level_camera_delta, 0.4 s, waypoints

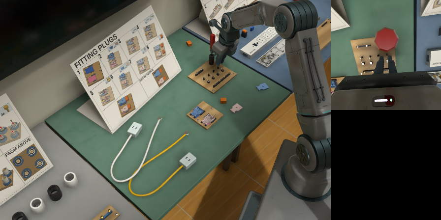R 194 1116 1211, -13 98 13, 72 0 69, 12. Base. Camera 1932, -2 76 65, 100 2 0

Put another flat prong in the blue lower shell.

R500508504501496500500 B500500500
